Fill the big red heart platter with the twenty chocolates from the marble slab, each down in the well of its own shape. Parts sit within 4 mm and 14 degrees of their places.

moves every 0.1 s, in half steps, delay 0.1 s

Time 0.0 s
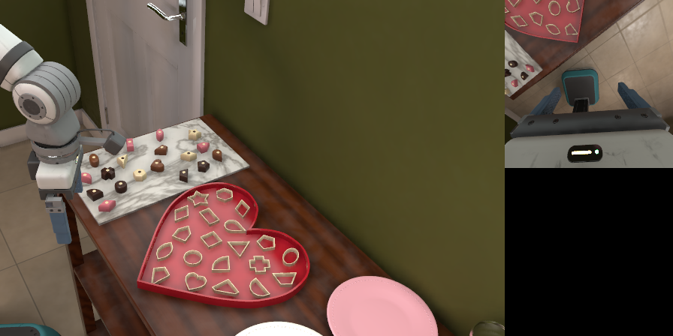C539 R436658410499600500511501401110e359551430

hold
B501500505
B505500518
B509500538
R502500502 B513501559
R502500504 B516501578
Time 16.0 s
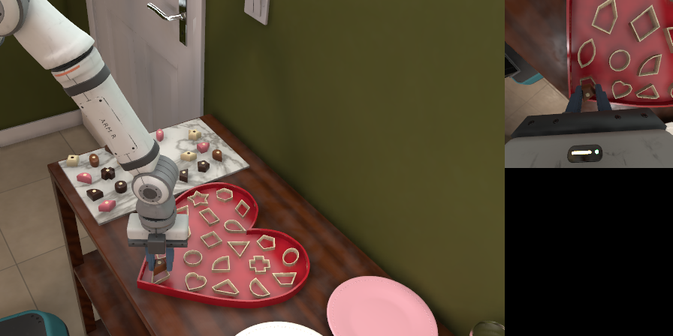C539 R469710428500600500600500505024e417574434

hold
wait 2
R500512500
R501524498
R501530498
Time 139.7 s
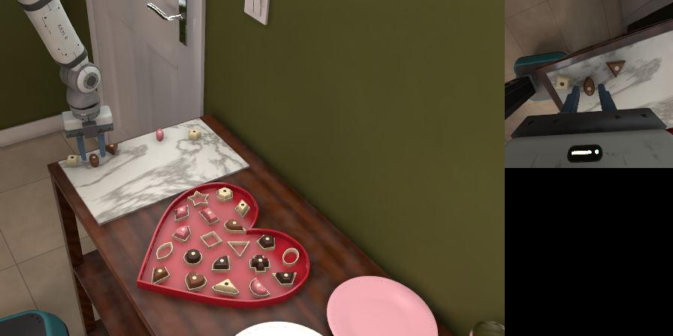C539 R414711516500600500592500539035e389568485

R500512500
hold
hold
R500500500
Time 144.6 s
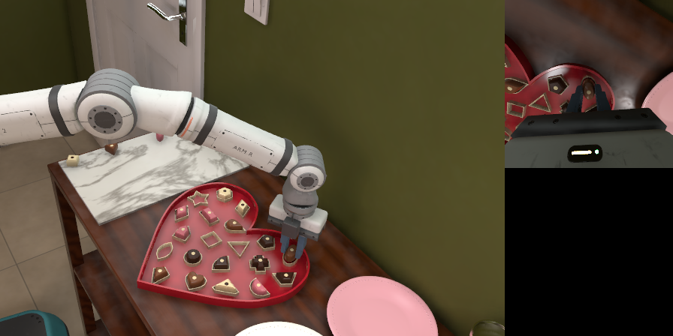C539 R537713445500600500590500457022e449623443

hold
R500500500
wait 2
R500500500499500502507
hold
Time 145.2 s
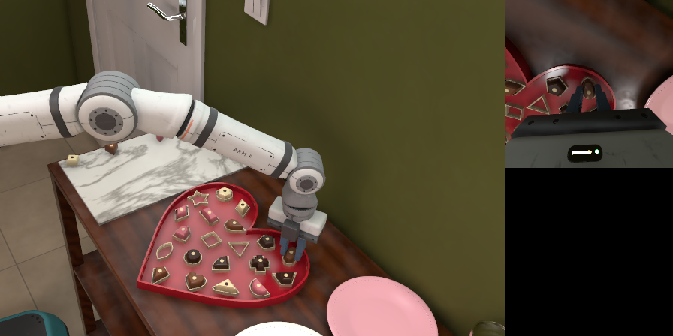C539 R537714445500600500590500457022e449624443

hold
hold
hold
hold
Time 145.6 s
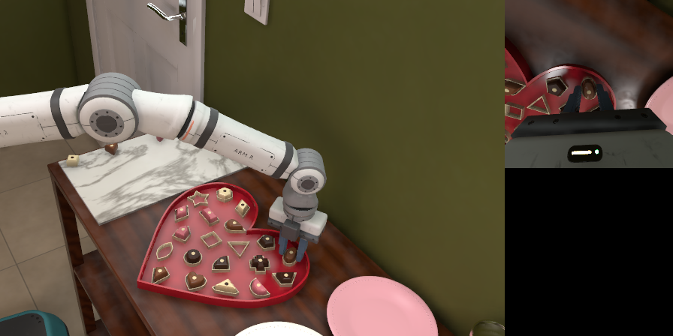C539 R537714445500600500590500457029e449625443

R500482500501500498506
R497464501
R486452507
R469458514499498502500
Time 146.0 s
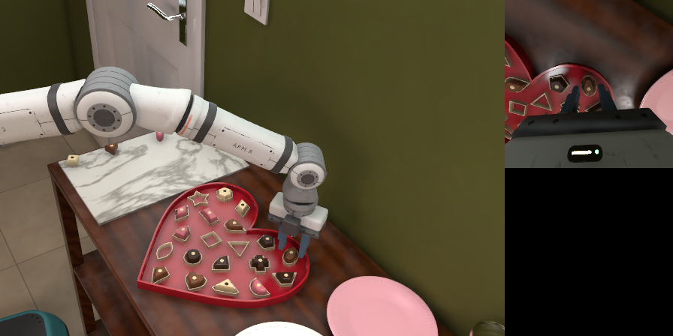C539 R537711445500600500590500457035e449622443

R440468530499494502500
R414478544500490500500
R393488556500488500500
R385494559502488501500
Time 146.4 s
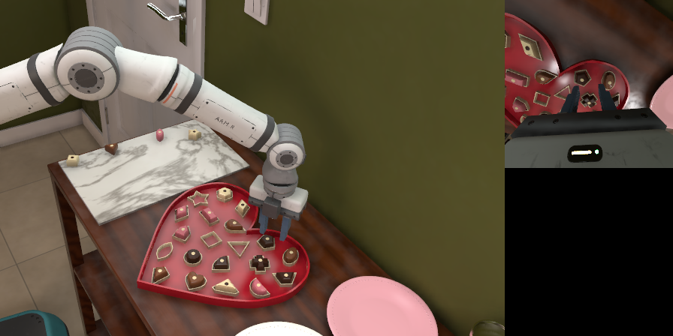C539 R524704452501600500592499461035e442606446

R379500561501486503500
R377500562501486503500
R376500564500486500500
R378500563500488500500
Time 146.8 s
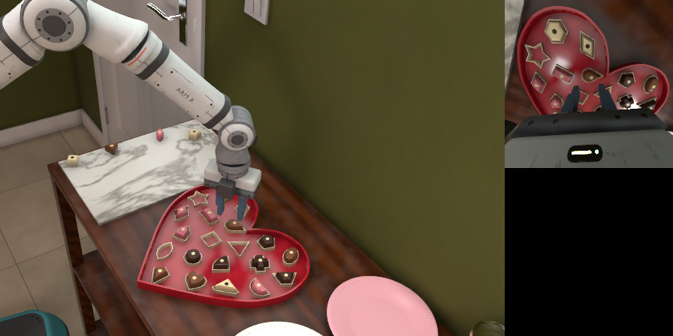C539 R503704463500600500595500469035e430588452

R378498563499488502500
R378500563501486503500
R378500563501486503500
R379500561502486501500
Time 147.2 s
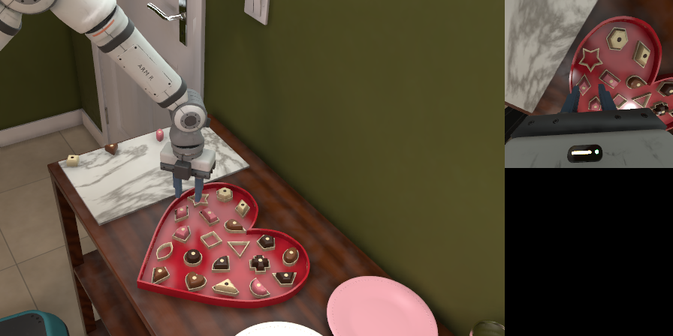C539 R475704477500600500598500479035e418576459

R378498563500488500500
R378500563500488500500
R378500563501486503500
R378500563501486503500
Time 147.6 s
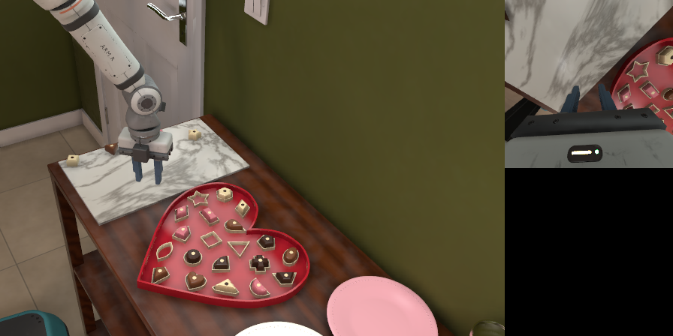C539 R454704488501600500599499486035e405568465

R378500563501486503500
R378500563502488501500
R378500563502488501500
R381500562502486501500
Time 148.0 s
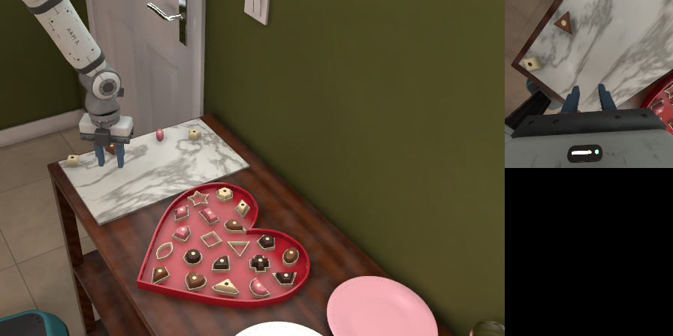C539 R426704501501600500600499496035e393564472

R389510559499486502500
R401520551499490502500
R427524539501494503500
R454520527502496501500
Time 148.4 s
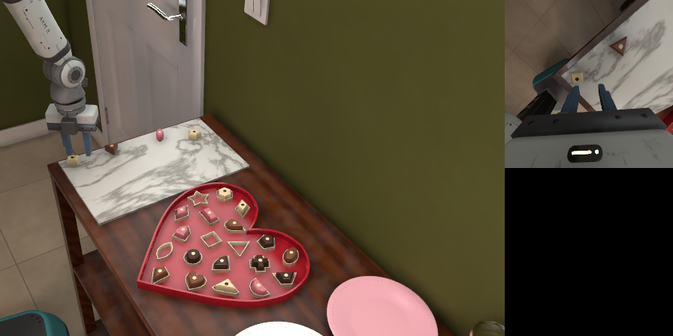C539 R405706512501600499600499505035e383563480

R479512512
hold
hold
hold
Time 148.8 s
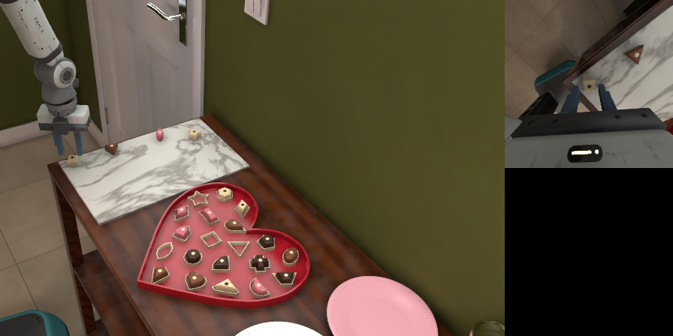C539 R401708514501600500600499506035e381564484

hold
hold
R501512503
R501526503
R501530503499502502500
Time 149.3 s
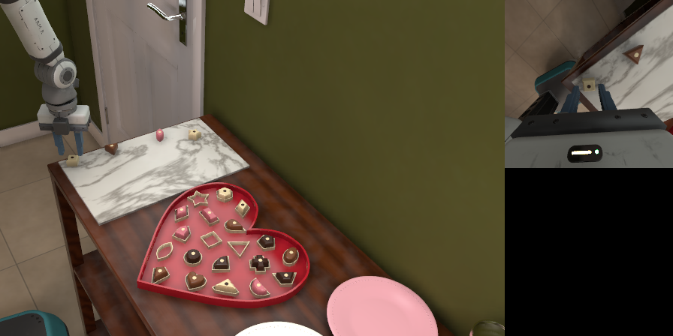C539 R401709514500600500600500506035e381564484

R500524500
R501514498
hold
hold
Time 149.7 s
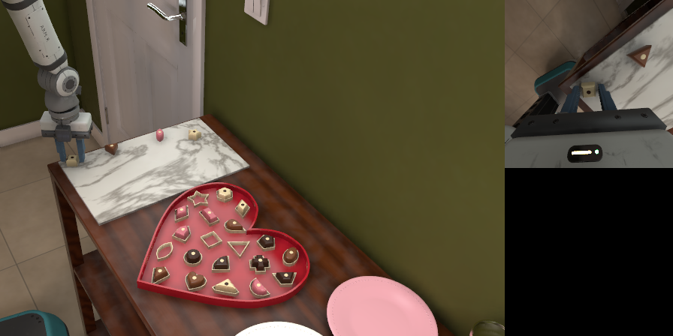C539 R401714514500600500600500505035e384567488

hold
R498500499500500500487
hold
hold
hold
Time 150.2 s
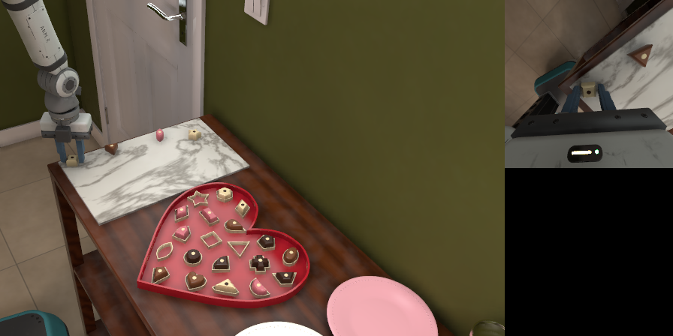C539 R401714514500600500600500505029e384568489

hold
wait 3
R500482500
R503464499
R512454492500504500500
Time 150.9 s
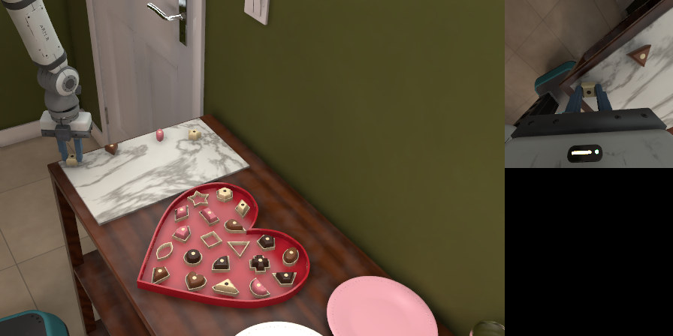C539 R401712514500600500600500505025e384567488

R528458482500508500500
R556468464500516500500
R580478447500524500500
R599490433500530500500
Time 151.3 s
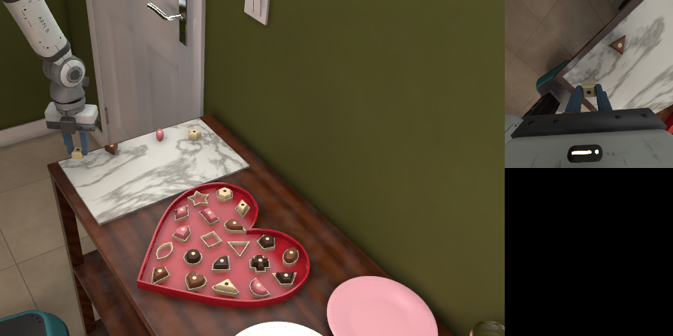C539 R409705509500600500600500497025e382562479

R610498429500534500500
R613500427498536499500
R614500425498536499500
R612500424499534497500
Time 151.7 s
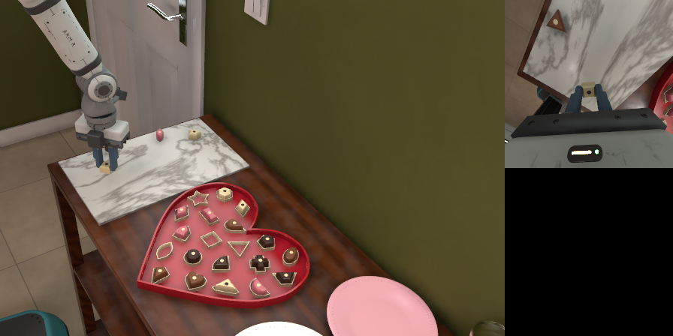C539 R430704496499600500597501474025e392563471

R613502422499534497500
R614502425498536499500
R614500425498536499500
R614500425498534499500
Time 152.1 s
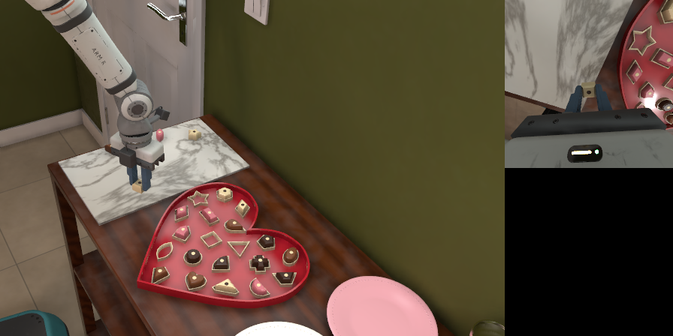C539 R452704481499600501587501452025e404567463

R614500425498534499500
R614500425498536499500
R613502427499536497500
R604512431501532498500
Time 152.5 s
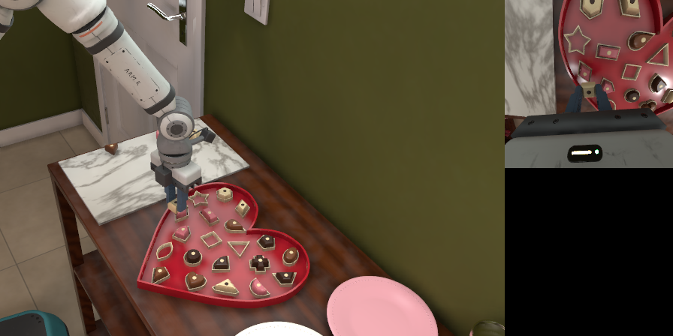C539 R475704466499600500573501432025e415573455

R592522439500528500500
R567526456498520499500
R543520474499514497500
R518510489
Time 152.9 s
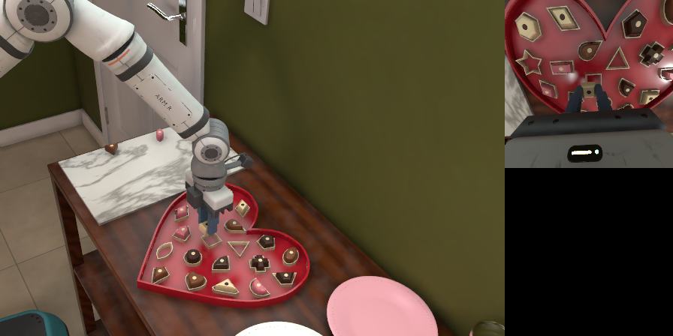C539 R491708455499600500561501420025e426582449

hold
hold
hold
R500500500
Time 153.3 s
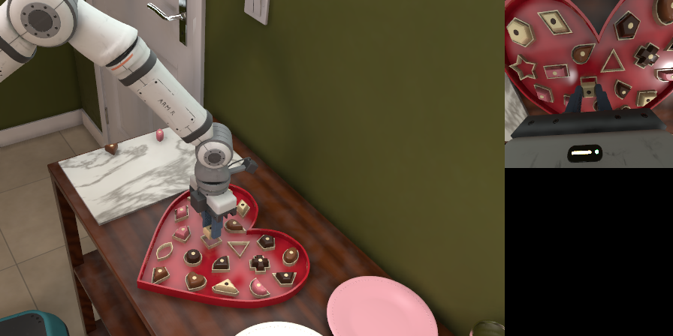C539 R493709454500600500559500419025e427584448

hold
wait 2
R498510499
R498522499
R498528499
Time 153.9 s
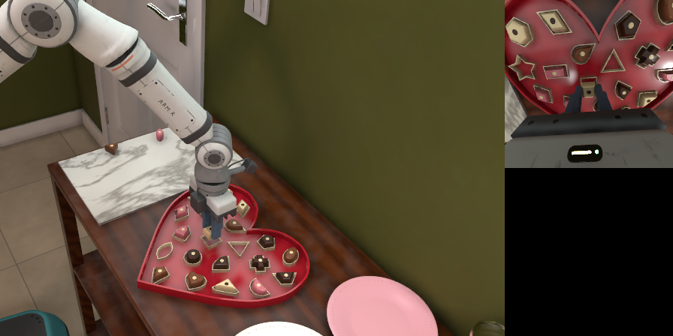C539 R493709454500600500559500419025e428584448

R500524500
R500512500
R500504500
hold
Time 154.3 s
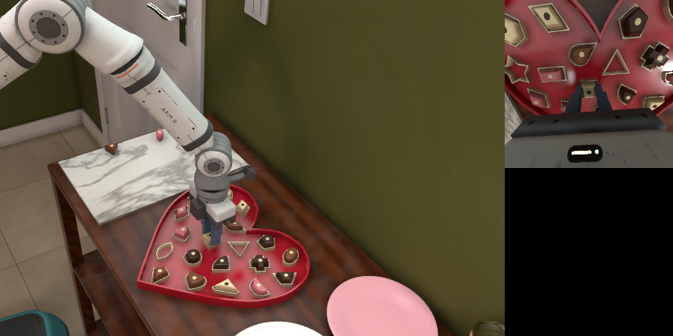C539 R493714454500600500559500419025e430587448

hold
R500500500500500500507
hold
hold
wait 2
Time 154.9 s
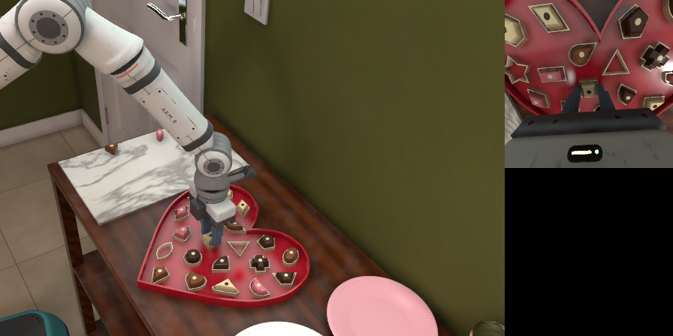C539 R493714454500600500559500419032e430587448

hold
R500482500500500500510
R497464501
R489454510500502500500
R475458526
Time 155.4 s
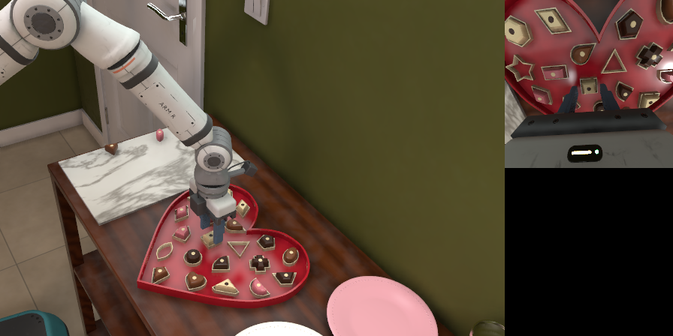C539 R493710455500600500559500419042e428585448

R454468552500504500500
R433478573500506500500
R414488590500508500500
R406496600499508502500
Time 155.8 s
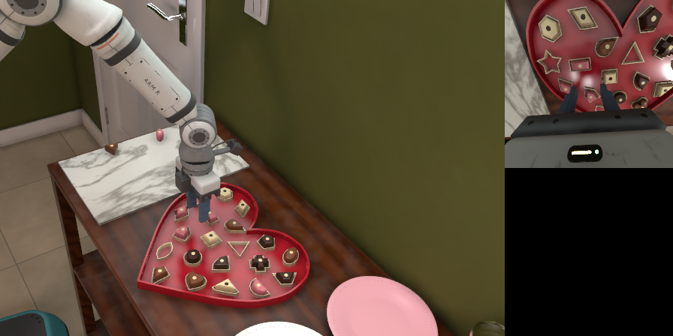C539 R482704466501600500556500417042e421578453

R404500603499508502500
R404500603502508501500
R402500602502508501500
R401500604502508501500
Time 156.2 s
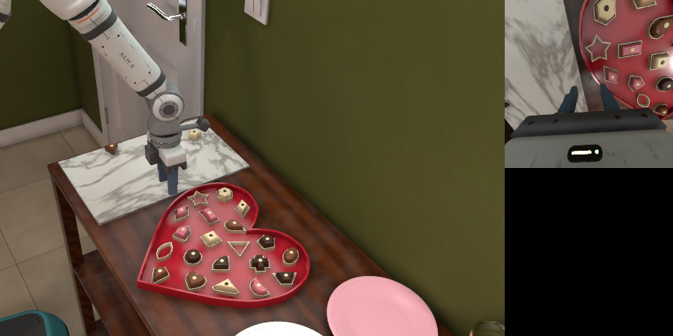C539 R463704486500600500551500414042e411572463

R403500605502508501500
R403500605502508501500
R404498603502508501500
R404500603502508501500
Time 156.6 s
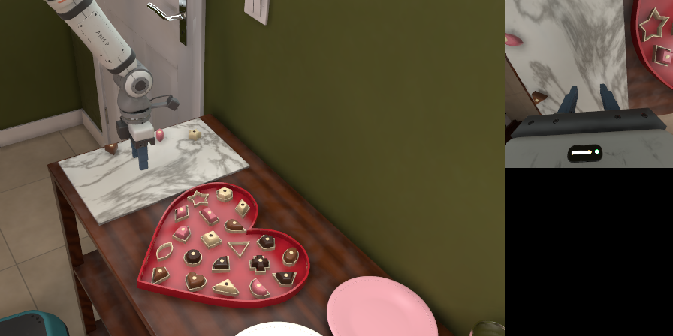C539 R446704504500600500547500412042e401569474

R412510596501508503500
R421520585501506503500
R442524564
R464522540502502501500
